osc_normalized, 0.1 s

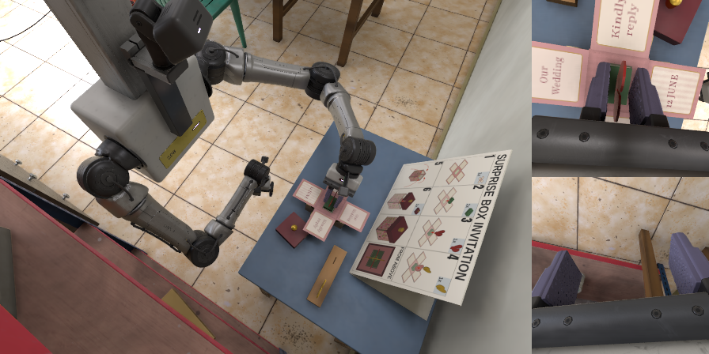R 279 90 600, -4 0 -100, 90 44 -3, 94. L 569 88 865, 0 -57 -82, -100 1 0, 23. Base. Camera 591 -287 1687, -26 37 -89, 85 52 -4

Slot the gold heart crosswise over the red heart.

[0.000, 0.000, 0.000, 0.000, 0.000, 0.000, -1.00, 0.000, 0.000, 0.000, 0.000, 0.000, 0.000, 0.45, 0.000, 0.000, 0.000]
